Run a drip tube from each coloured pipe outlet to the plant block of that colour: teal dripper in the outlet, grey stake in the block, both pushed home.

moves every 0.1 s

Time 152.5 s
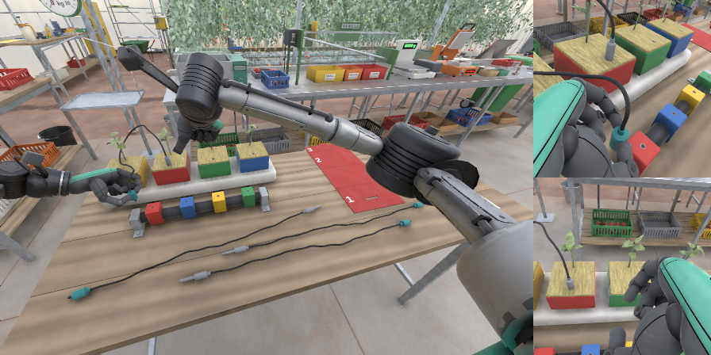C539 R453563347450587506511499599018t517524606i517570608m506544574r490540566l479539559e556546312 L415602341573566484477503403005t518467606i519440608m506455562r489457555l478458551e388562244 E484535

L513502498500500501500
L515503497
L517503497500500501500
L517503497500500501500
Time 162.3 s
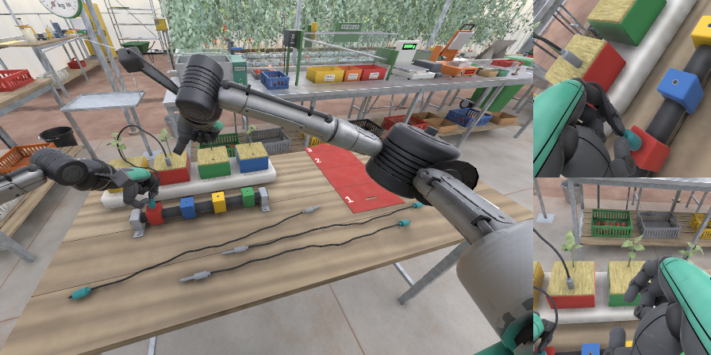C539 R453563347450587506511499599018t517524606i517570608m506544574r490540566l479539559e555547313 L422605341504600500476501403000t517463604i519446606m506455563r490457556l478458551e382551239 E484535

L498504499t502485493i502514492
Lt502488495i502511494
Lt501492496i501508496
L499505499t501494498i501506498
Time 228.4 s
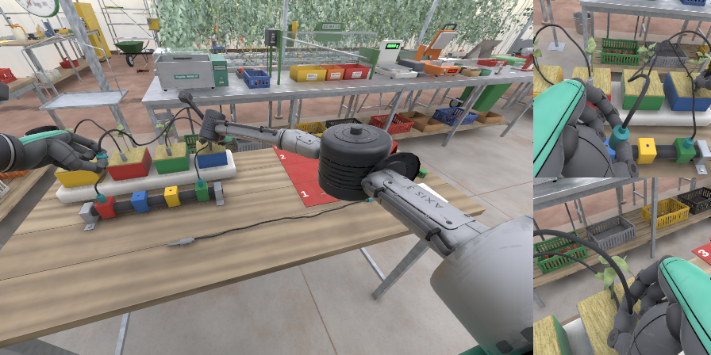C539 R449590399441574533547499588000t520540604i520551603m506545563r490543556l478542551e532546310 L415568335557574535551501414005t518467606i518440608m506455563r489457555l478459551e374534215 E484535

R504513498t498500501i499500503l501500500
R505509498m500500501l501500501
R505508498t498499501i499501503m500500502r500499501l501499502
Rm500499503r500499503
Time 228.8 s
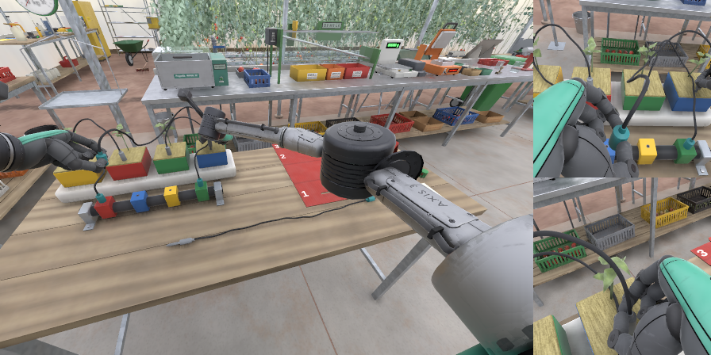C539 R449589398441574532547499588000t519539605i520551605m506545565r490543557l479541552e533545310 L415568335557574535551501414005t518467606i518440608m506455563r489457555l478459551e375534214 E484535

Rm500499503r500499503l500499503
Rt499499501m500499504r500499503
R504509499i500501502r500499503l500499503
Rm500500503
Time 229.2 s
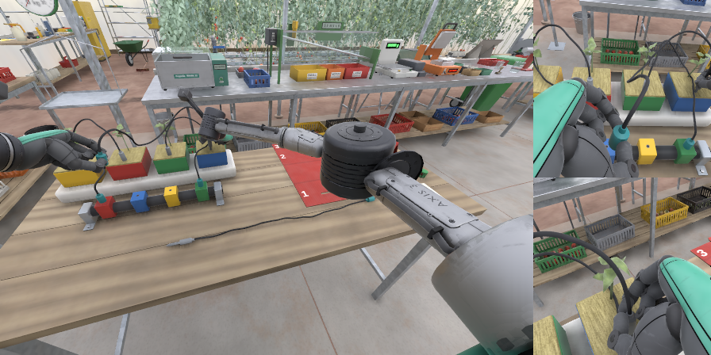C539 R449589398441574532547499588000t519538605i520552605m506543569r490541562l478540556e533545310 L415568335557574535551501414005t518467606i518440608m506455563r489457555l478459551e375534214 E484535

Rm500500503r500499502
R504506499t499498501i499503502l501500501
R504501499t498494501i498509502m500500502r500500502l501500502
R504498499t498489502i497514502m500500503r500500502l500500502
R505499500t499489501i498514501r500500502l500500502
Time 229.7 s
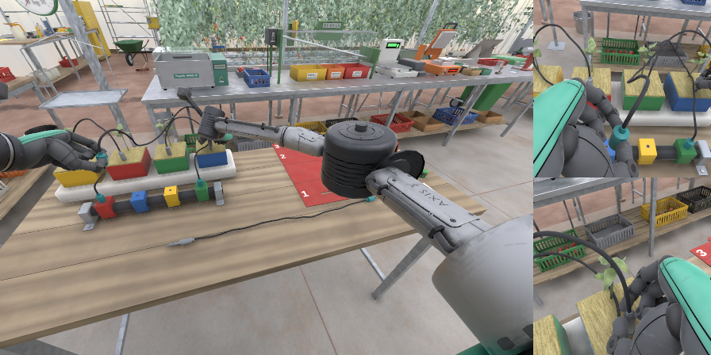C539 R449588398442575532548500588004t517532606i518560607m507543572r490541564l479539558e534545310 L415568335557574535551501414005t518467606i518440608m506455563r489457555l478459551e375534214 E484535

R503499500t500493501i499510500r500500502
Rt500497499i500504500
R499496500i500501500
R499491500
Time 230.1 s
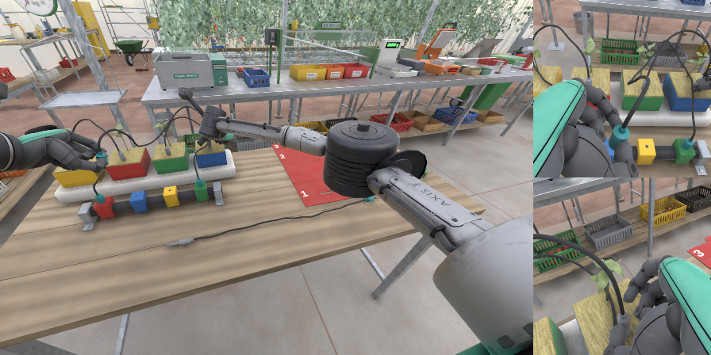C539 R450588398441575532548500588016t517526606i517569608m506543574r490541566l479539559e534545310 L415568335557574535551501414005t518467606i518440608m506455563r489457555l478459551e374534214 E484535

R500490499
R502494498
hold
hold
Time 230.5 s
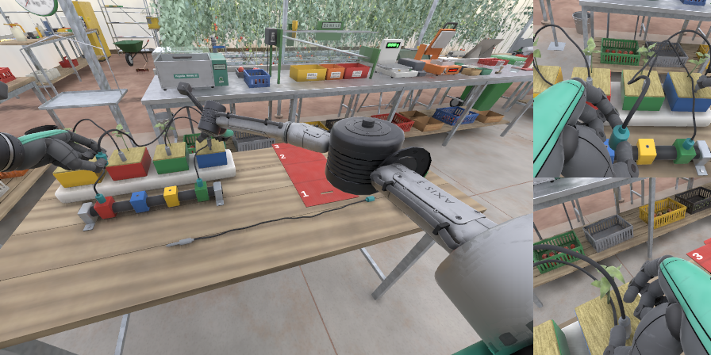C539 R450585398442575532548500588016t517525606i517569607m506543574r490541566l479539559e535544311 L415568335557574535551501414005t518467606i518440608m506455563r489457555l478459551e374534214 E484535

hold
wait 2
R500502499t500505500i500495500
R501504498t500511500i501489500
Rt500507500i500496500
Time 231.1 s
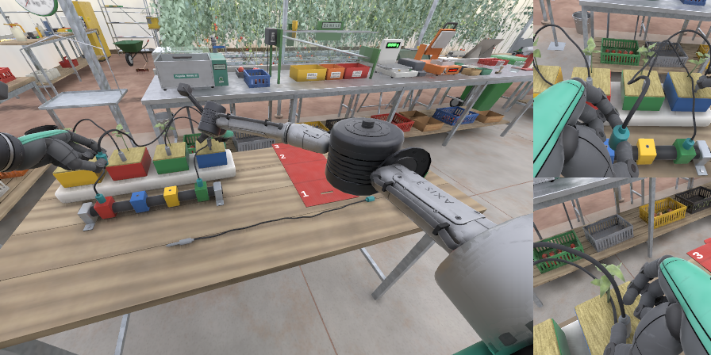C539 R450586397441574532548500588008t517530606i518564608m506543574r490541566l479539559e535544311 L415568335557574535551501414005t518467606i518440608m506455563r489457555l478459551e374534214 E484535

Rt501505498i501495497m500500499r500500499l500500499
R500500500t500495500i500498500m500500501r499500500l500500501
Rt500498501i500496501
R500501500t500501501r500500501
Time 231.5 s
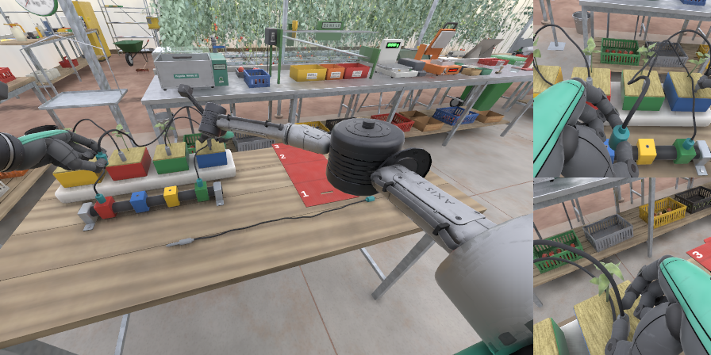C539 R450586397441574532548500588005t517531606i518559608m507543574r490541566l479539560e536544311 L415568335557574535551501414005t518467606i518440608m506455563r489457555l478459551e374534214 E484535

R500503500i500497500
R500505500t500504500
R499507500t500506497i501493497m500501499r500500499l500500499 Lt498496498
R499508500t502514492i503486492m500500497r500500497l500500497
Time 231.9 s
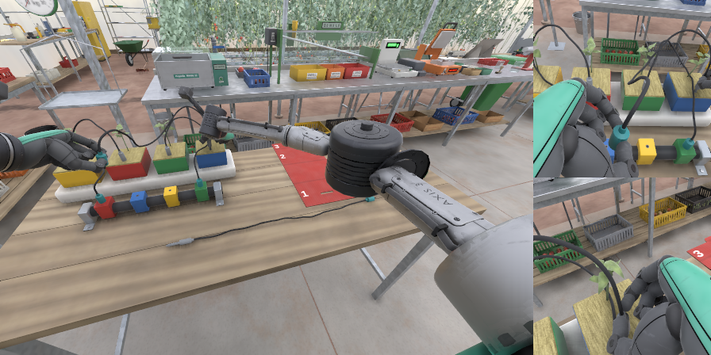C539 R450587397441574532548500588000t518535606i519557607m507543574r490541566l478539560e535545311 L415568335557574535551501414005t517467606i518440608m506455563r489457555l478459551e374534214 E484535

R500511500t501510494i502489494m500500497l501500497e497501500
R500514500t500510495i502489494m500500497r500500497
R499517500m500500497r500500497l501501498
R498519500t500511495i502488494m500500497r500500497l500500498
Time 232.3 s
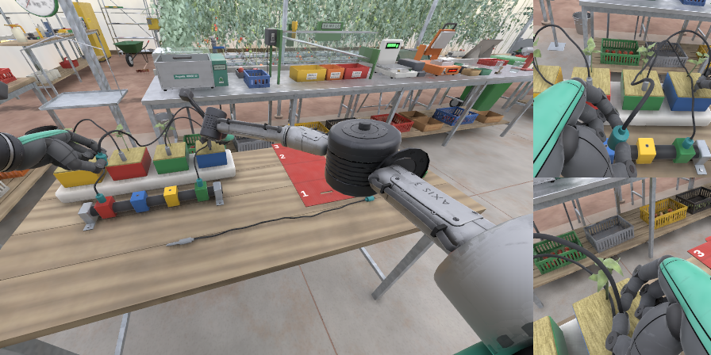C539 R450588398441574533548499588000t520537604i522556606m507543570r490540562l479540556e534545311 L415568335557574535551501414005t516467606i518440608m506455563r489457555l478459551e374534215 E484535

R498520501t499511495m500500497r500500497l500500498
R498524501t499512495i500487494m500500497l500500498
R498526500t500513494m500500497r500501498l500501498
R498518500
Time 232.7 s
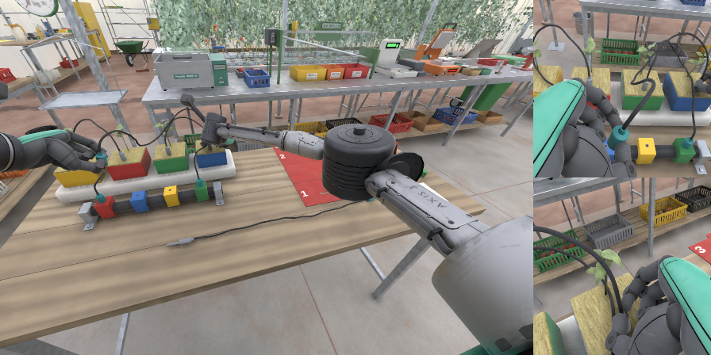C539 R450592398441574533548499588000t521537604i520556606m507543566r490541559l479540554e534546311 L415568335557574535551501414005t516467606i518440608m506455563r489457555l478459551e374534215 E484535

Rt499514493i502486493m500501498r500501498l500501498
R498510499 Lt501497498
R498506499
R499503499m500501498r499501499l500501499
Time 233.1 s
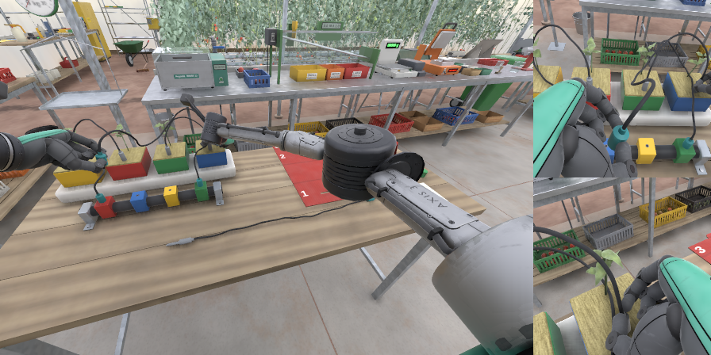C539 R450591398441574532548499588000t520537605i519556606m507544564r490541557l478541552e534546310 L415568335557574535551501414005t517467606i518440608m506455563r489457555l478459551e374534215 E484535

R499500499
R499499499t500513493i503487493r500501499
Rt499512494i502488494r500501499
R499500499t499510495i502490495
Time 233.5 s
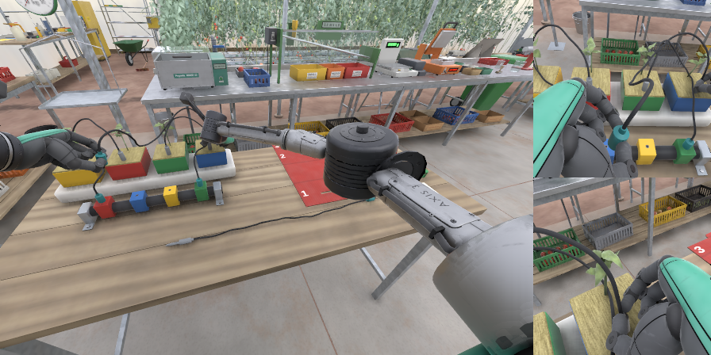C539 R450591397442575532548500588000t520537606i519555607m507545563r490543556l478542551e534546310 L415568334557574535551501414005t517467606i518440608m506455563r489457555l478459551e374534214 E484535

Rt499508496i501491496
Rt499506496i500492496 L500501500500499500500
R499500499t499502499i500497498m500499503r500499502l501499501 L499503500500498500500
R499499499t498494500i499507500m500498507r500499504l501497503 L498506501500496500500
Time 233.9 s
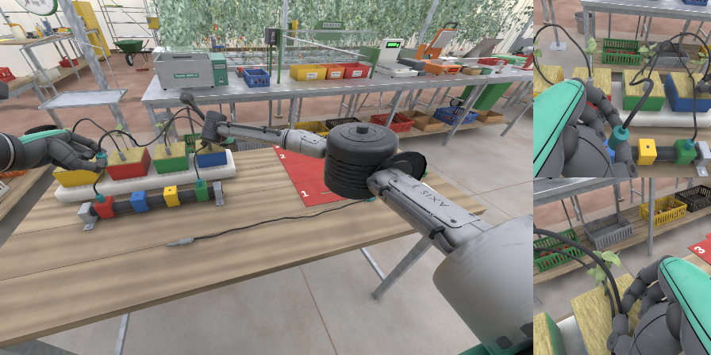C539 R450591397442574532548500588000t519537606i519556608m507545563r490543556l478542551e534546310 L415568335557574536552501414005t517467606i518440608m506455563r489457555l478459551e374534214 E484535

R499497499t498490500i498513500m500499506r500497507l500499505 L496508501500494500500e500498501
R501494499t499488501i498513500m500500504r500498507l500499504 L496510502500493500500
R506490497t500492501m499500506 L495511502500492500500
R511486495t500497500l500500502 L496512502500492500500
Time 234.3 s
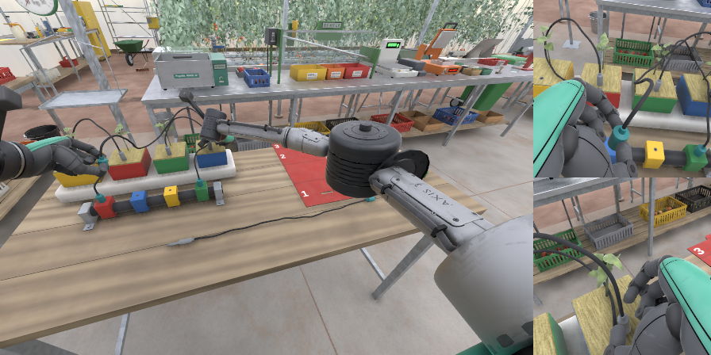C539 R451589397442575532548500588016t517525607i517569607m506543571r490540564l478540556e536545311 L413572336553574541560501420005t517467606i518440608m506455563r489457555l478459551e375534215 E484535

R514479493m500500503r500500502l500500502 L496511502500492500500
R517473492500499500500e528484504 L496511502500492500500
R521472490500494499500l501500501e535483504 L496511502500492500500
R525476489500488498500l501500501e542486502 L496511502500492500500
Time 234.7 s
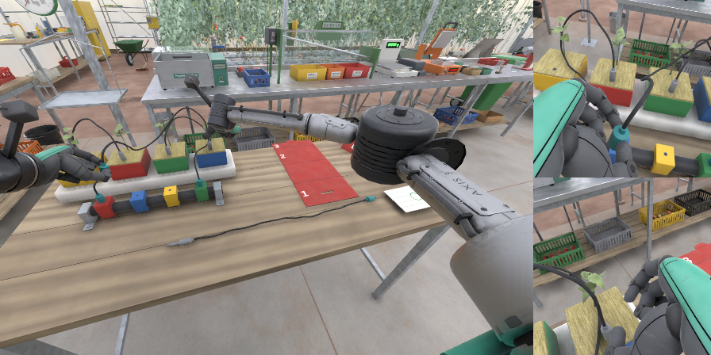C539 R457579393441575531545499589017t517525606i517570607m506543574r490540566l478540558e548539313 L411577337549574546568501427005t517467606i518440608m506455563r489457555l478459551e375535216 E484535

R527484490500484497500 L496511502500492501500
R526491492500482497500l500499501 L496511502500492501500
R524495492499481497500 L496511502500492500500
R523494492500481497500 L495511502500492500500
